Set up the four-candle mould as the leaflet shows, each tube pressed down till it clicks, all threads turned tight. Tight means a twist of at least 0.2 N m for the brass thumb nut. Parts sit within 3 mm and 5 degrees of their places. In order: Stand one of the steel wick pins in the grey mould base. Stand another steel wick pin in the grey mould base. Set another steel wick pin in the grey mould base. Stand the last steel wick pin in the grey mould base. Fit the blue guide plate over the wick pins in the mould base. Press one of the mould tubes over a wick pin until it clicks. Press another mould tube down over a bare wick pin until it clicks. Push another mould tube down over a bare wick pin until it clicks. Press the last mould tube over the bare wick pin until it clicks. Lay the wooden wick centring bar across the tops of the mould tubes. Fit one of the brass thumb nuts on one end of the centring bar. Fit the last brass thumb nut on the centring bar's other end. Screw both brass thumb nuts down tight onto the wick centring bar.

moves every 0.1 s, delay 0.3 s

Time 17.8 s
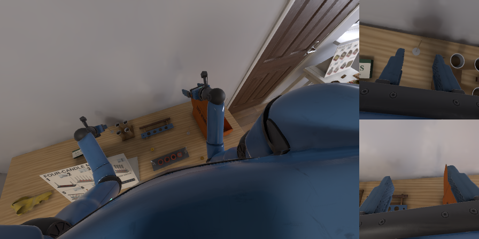C561 R515629378460554574588500547094e544648273 L359690341477580555593500538050e424642247

L499504502
L499509505
L497516509
L496522512
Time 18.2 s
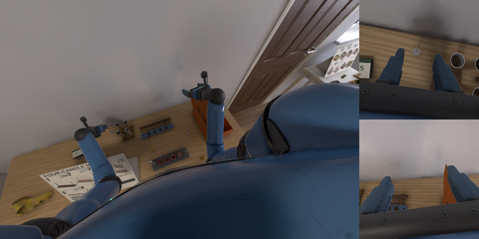C561 R515629378460554574588500547094e544648273 L359691341477580555593500538050e424643247

L495523513
L495522512
L496519510
L497515508
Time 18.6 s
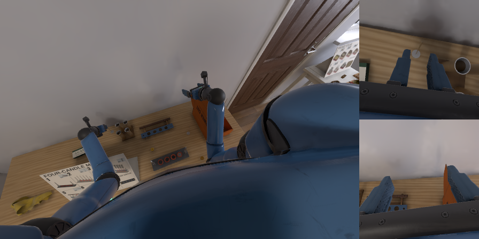C561 R515629378460554574588500547094e544648273 L357697344477580555593500538029e422641251

L498510505
L499506503
hold
hold
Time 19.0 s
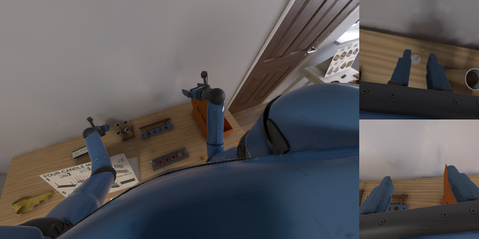C561 R515629378460554574588500547094e544648273 L356706349477580555593500538029e418637257

hold
L500500500500500500470
hold
hold
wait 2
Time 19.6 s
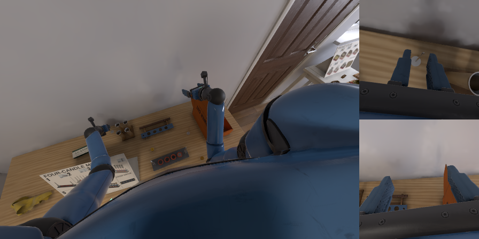C561 R515629378460554574588500547094e544648273 L355708350477580555593500538029e417636258

hold
hold
hold
hold
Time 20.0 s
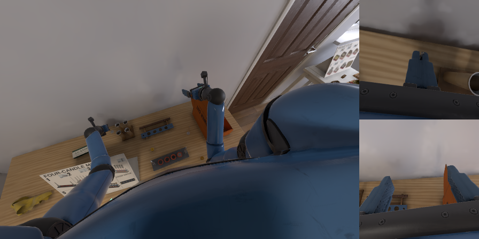C561 R515629378460554574588500547094e544648273 L355708350477580555593500538002e417636258

hold
R500497500501500501500 L500497499
R500493500503500502500 L500493499
R500488500506501503500 L501488500
R500483501508501504500 L501482501
R500477501510501505500 L503473501500501500500
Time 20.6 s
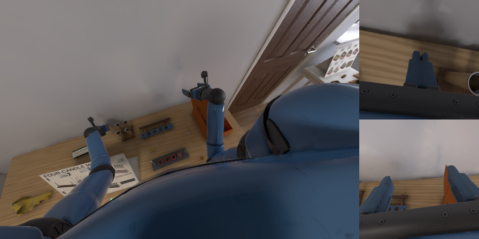C561 R515628378460553575588501547094e544648273 L355707350477580555593500538002e417636258

R500474501512501506500 L504465502500502500500
R500477501511501506500 L506459503500503500500
R500481501509501505500 L507455504500503500500
R500486501507500503500 L508453505500503500500
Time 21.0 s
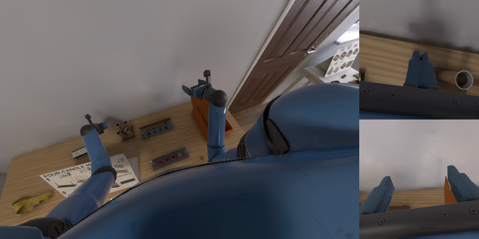C561 R515619378458540581589500546094e544648271 L356697350478580556593500537002e419638256

R500491500505500502500 L508453505500504500500
R500496500 L507459504500504500500
L505466503
L503476503500502500500
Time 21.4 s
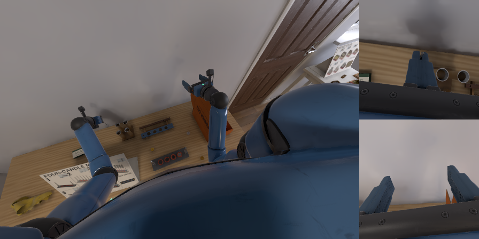C561 R515612379456527586589500545094e545648268 L359678352480580557595500533002e420639256

L502484502
L501492501
hold
hold
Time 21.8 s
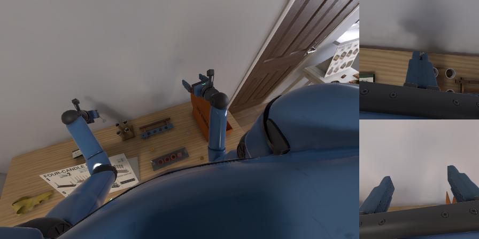C561 R515612379456526586589500545094e545648267 L361664353482580557596501529002e419637258

hold
B500499500
B498496501
B494491503
B491487505
B488483507
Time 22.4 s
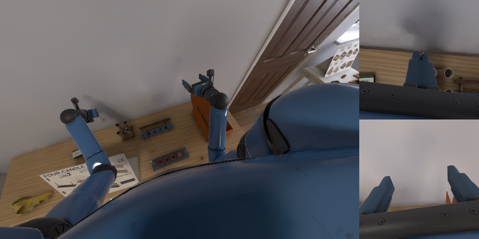C561 R515612379456526586589500545094e545648267 L362663353482580557596500529002e419637258

B485478508
B482474509
B481471511
B479469512
